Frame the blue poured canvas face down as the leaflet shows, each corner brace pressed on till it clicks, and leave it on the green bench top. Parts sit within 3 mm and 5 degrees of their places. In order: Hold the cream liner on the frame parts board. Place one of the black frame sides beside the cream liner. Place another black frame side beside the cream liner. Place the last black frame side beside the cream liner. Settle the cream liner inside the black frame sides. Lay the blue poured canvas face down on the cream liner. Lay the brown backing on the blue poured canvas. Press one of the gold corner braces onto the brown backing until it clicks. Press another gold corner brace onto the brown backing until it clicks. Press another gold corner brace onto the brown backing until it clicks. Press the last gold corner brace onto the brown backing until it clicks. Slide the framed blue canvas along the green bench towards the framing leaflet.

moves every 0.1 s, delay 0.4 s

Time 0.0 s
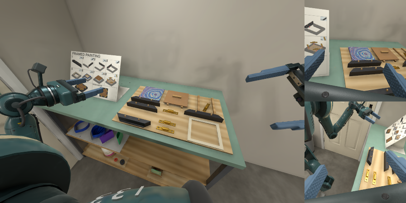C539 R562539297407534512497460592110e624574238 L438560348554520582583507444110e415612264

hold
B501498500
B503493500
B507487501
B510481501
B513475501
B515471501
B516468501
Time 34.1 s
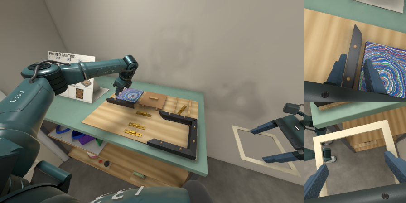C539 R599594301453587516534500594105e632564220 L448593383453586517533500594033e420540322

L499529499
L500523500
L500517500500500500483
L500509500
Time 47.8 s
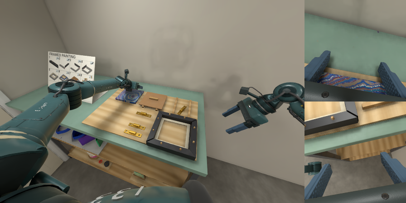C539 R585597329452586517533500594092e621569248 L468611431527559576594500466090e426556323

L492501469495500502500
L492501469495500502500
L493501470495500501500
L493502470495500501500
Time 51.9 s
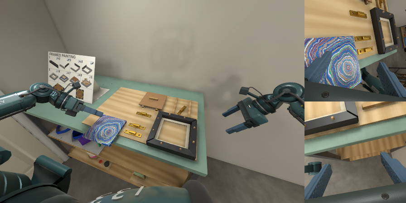C539 R585597329452586517533500594092e621569248 L440593336577563510554443438085e372548260

L483499485485473479500e508513447
L482501486485473479500
L482503486485473479500
L482511486486475481500
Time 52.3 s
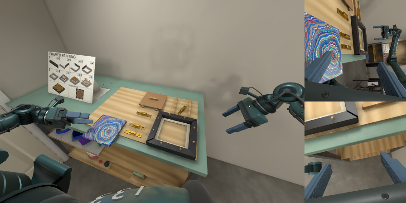C539 R585597329452586517533500594092e621569248 L433590326595526519531414460085e371552247

L482523485490481485500e513505470
L485533487494488491500e508508487
L492540493497495496500
L498539498499499499500
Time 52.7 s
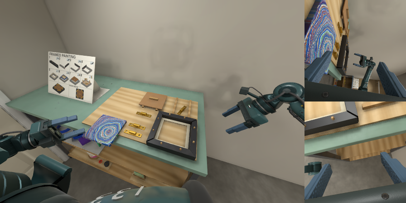C539 R585597329452586517533500594092e621569248 L426591320587507549514402488085e377557224

L500532500e505524505
L501521500e509524499
R500500500 L500509500e507514497
L500503500
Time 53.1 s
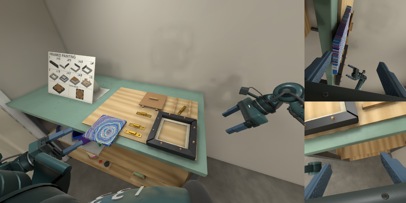C539 R585597329452586517533500594092e621569248 L420606315576499566499400500085e381562216

hold
hold
hold
hold
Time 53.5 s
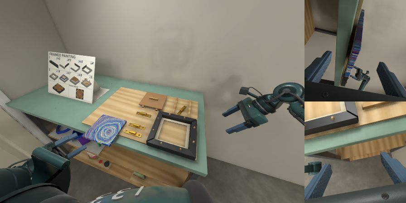C539 R585597329452586517533500594092e621569248 L420614315576500565500400500085e384571217

L499499500
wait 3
L507499506e501505502
L514499511e506514501
L516499512e510520499
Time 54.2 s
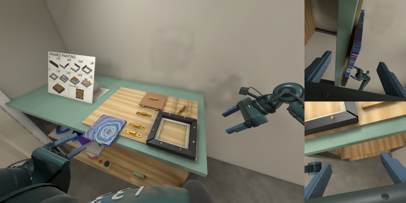C539 R585597329452586517533500594092e621569248 L420613315576500565500400500085e384571217

L514499512e512522499
L512499511e512521500
L510500508e511518501
L506501504e506510500
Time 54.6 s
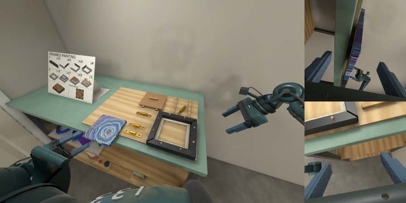C539 R585597329452586517533500594092e621569248 L423613317576500565500400500085e385574217

L502500502e502503501
hold
L500500500500500500460
L500500500500500500460
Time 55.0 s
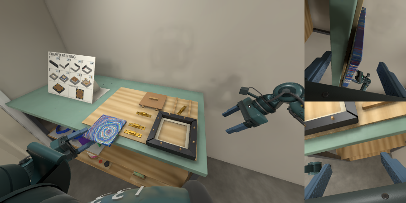C539 R585597329452586517533500594092e621569248 L429613322576500565500400500085e390583217

L500500500500500500460
L500500500500500500460
L500500500500500500460
L500500500500500500460
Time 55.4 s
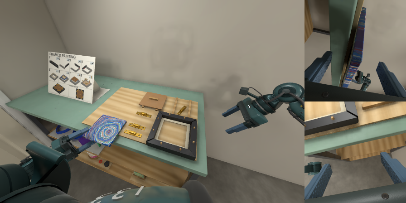C539 R585597329452586517533500594092e621569248 L429613323576500565500400500079e390584217

L500500500500500500460
L500500500500500500468
hold
hold
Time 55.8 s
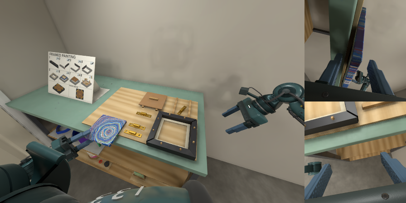C539 R585597329452586517533500594092e621569248 L429613323576500565500400500043e390584217

hold
hold
hold
hold
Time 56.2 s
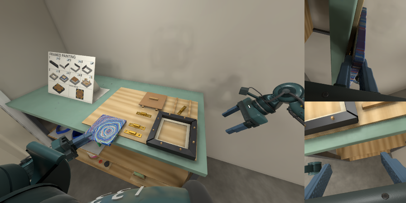C539 R585597329452586517533500594092e621569248 L429613323576500565500400500013e390584217

R491489499500500500468 L501488501e493491501
R482477498 L502475504e486480502
R473466497 L505462506e480468505
R467460496 L509453507499501498500e477459508
R463456496 L518456505490502492500e476453515
R462456495 L526465502480504485500
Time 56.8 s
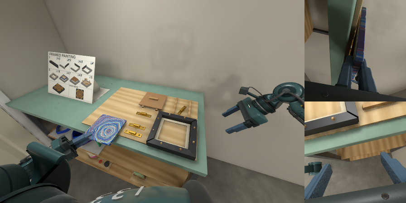C539 R585597329452586517534500594091e621569248 L429613323576500565500400500011e389582217

R460459495 L531474499473505480500
R456464495 L533478497469506477500
R451471494 L534481496467506475500
R449479493 L534483497467506476500
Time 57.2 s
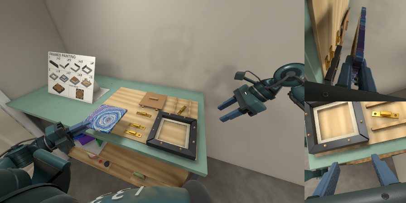C539 R570579328453586517534500594060e619563254 L433593325577501564496400507011e379564221

R449488494499500500500e477495524 L535485497466506477500
R452495494 L536488496466506478500
R459498495 L537491496464506479500
R470499496 L537494496464506481500
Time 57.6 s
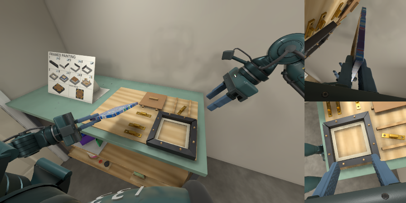C539 R551563325453587517534500594060e613556264 L448583325582503557467420551011e374552230

R484500498 L538497496464506482500
L538499496463507482500
R500500500 L538500496463507482500
L537501496463506483500
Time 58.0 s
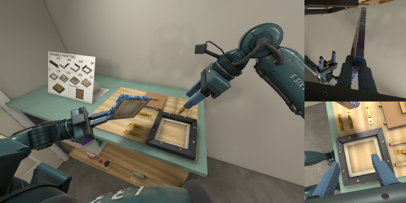C539 R532560323453587516534500594060e604554274 L462578323587502549455463581011e371546244

L537501496462506485500
L537502496461506488500
L537502496460506489500
L536502496461506489500
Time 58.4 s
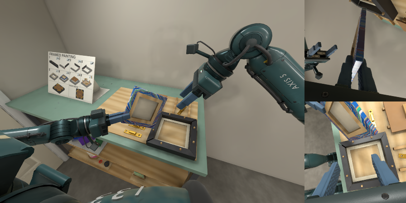C539 R526560322453587517534500594060e602554275 L480577322592502538464532587011e372546262

L534502497464505490500
L531502497467505491500
L524501498474504492500
L518501498481503494500
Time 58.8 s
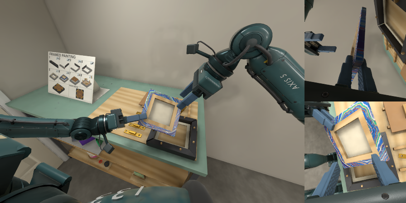C539 R526560322453587517534500594060e602554275 L497578320596503528482582554011e378546283

L509500499490501497500
L503499499497500499500
hold
hold
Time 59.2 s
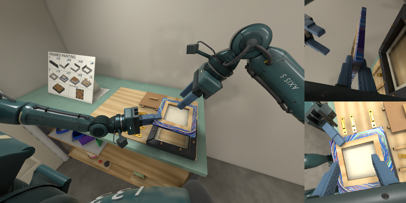C539 R526560322453587517534500594060e602554275 L509579319598502520496599513011e388547298

R502512502
R504524504499500499500
R505528504
R504524503499501500500
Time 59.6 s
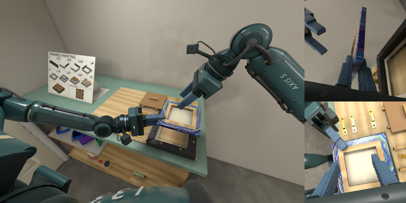C539 R526560322453587517534500594060e602554275 L513579319598500519500600500011e390548301

R502522502
R501520501
R500516500
R500513500
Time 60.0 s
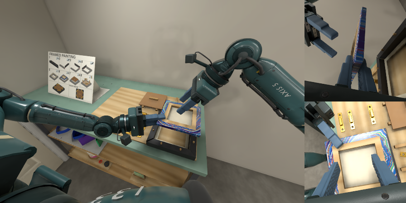C539 R527568324454587516534501594060e603558274 L513579319598500519499600500011e390548301

R500507500
R500502500500500500515
hold
hold
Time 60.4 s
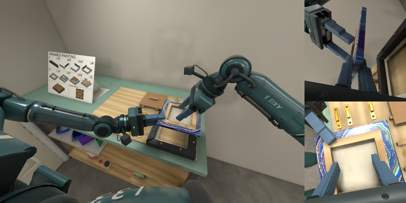C539 R528576324454587515535502594060e604563272 L513579319598500519500600500011e390548301

R500500500
hold
hold
hold
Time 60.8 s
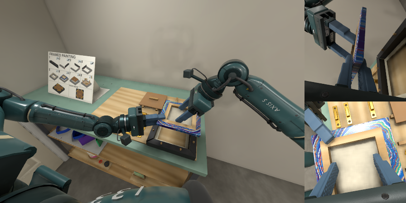C539 R528578324454587516534502594070e604564271 L513579319598500519500600500011e390548301

hold
hold
hold
L500500500500500500528
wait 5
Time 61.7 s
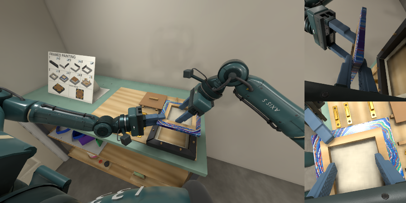C539 R528578324454587516534502594072e604564271 L513579319598500519500600500013e390548301

L493500499
L482500497
L470499496
L459499495500500499500
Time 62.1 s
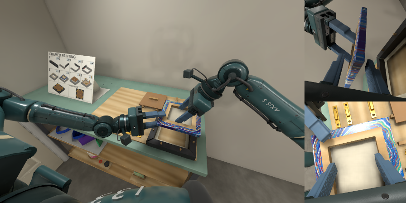C539 R528578324454587516535502594071e604564271 L513579319598500519500600500039e390548301

L454499501
L453498511500500499500
L458499520500500500500
L465499526
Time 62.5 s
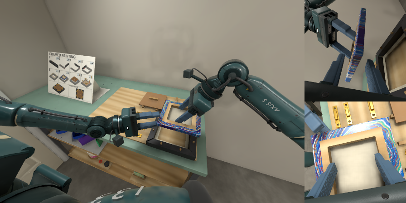C539 R528578324454587515534502594071e604564271 L507579318598500519500600500039e384547293

R500504501 L473499527
R499512503 L479498524
R498523506501499500500 L487499516
R497533509 L495500507
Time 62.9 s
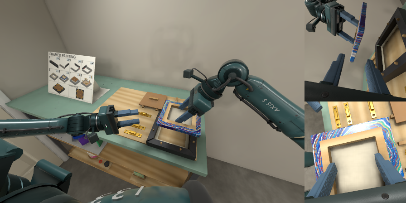C539 R528578324454587516534502594071e604564271 L485578321598500519500600500039e375547273

R497537509501499501500
R497536508 L500499500
R498531506501500500500
R499523503501500500500
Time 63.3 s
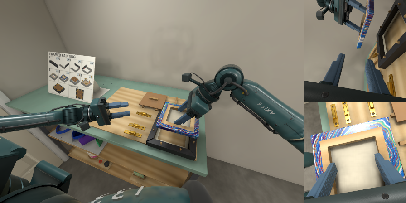C539 R528584326454587516534501594071e603566270 L476578331598500518500600500039e374546272

R500515500 L500500500
R500507500
R500501500
hold
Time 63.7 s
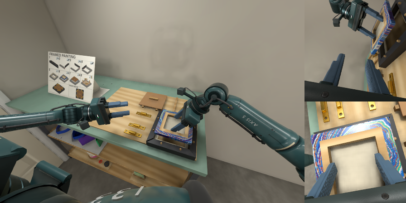C539 R526599329453587516533500594071e602574268 L476578331598500518500600500039e374546272

hold
hold
hold
R500501500
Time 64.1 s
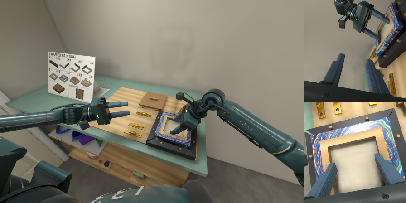C539 R526603329453587516533500594071e602575267 L476578331598500518500600500039e374546272

R500503499501501500500
R500504499
R500505500
R500506500
R500506500
R500505500
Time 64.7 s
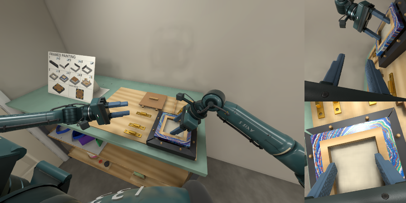C539 R526604329453587518534499594071e602576267 L476578331598500518500600500039e374546272

R500505500
R500506500
R500506500
R500505500
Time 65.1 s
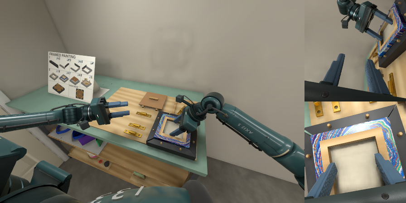C539 R526607329453587518534499594071e602577266 L476578331598500518500600500039e374546272

R500505500
R500505499
R500503499
hold
